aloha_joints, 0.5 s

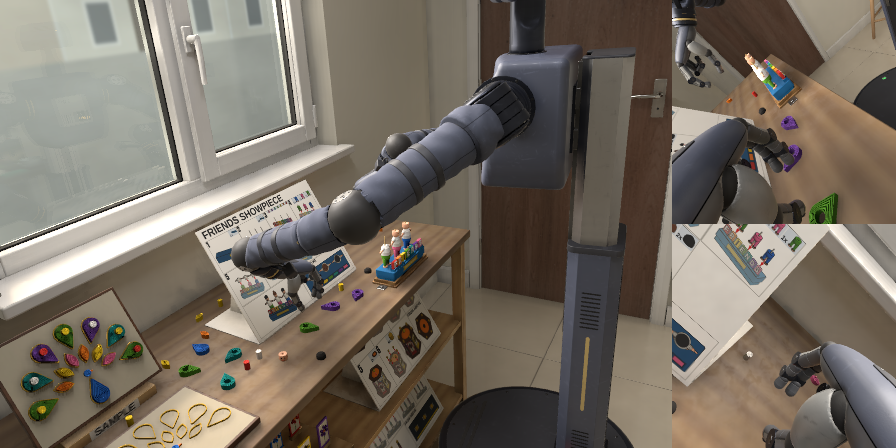R joints 50 35 -71 114 24 -84 70, 502 -94 888, -1 -1 -100, 100 3 -1, 38, tips 14 20 124, 24 73 125, 6 73 125, -10 40 66, -21 40 59. L joints 54 53 -76 64 126 -77 -109, 483 308 816, -4 -18 -98, 25 95 -18, 37, tips 14 -21 125, 24 -73 126, 6 -73 125, -10 -40 66, -22 -39 59. Torso joints 734. Base. Camera -157 1245 1443, 47 -81 -36, -88 -46 -10
[0.947, 0.917, -1.325, 1.118, 2.198, -1.345, -1.903, 0.38, 0.014, -0.021, 0.125, 0.024, -0.073, 0.126, 0.006, -0.073, 0.125, -0.010, -0.040, 0.066, -0.022, -0.039, 0.059, 0.869, 0.613, -1.244, 1.997, 0.418, -1.474, 1.215, 0.40, 0.014, 0.020, 0.124, 0.024, 0.073, 0.125, 0.006, 0.073, 0.125, -0.010, 0.040, 0.066, -0.021, 0.040, 0.059, 0.734, 0.000, 0.000, 0.000]

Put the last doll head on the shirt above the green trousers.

[1.025, 0.857, -1.382, 0.741, 2.025, -1.572, -2.291, 0.38, 0.015, -0.021, 0.125, 0.024, -0.073, 0.126, 0.006, -0.072, 0.125, -0.010, -0.040, 0.066, -0.022, -0.040, 0.059, 0.865, 0.731, -1.194, 1.691, 0.511, -1.150, 1.048, 0.40, 0.015, 0.020, 0.124, 0.023, 0.073, 0.125, 0.006, 0.073, 0.125, -0.010, 0.040, 0.065, -0.022, 0.039, 0.058, 0.734, 0.000, 0.000, 0.000]
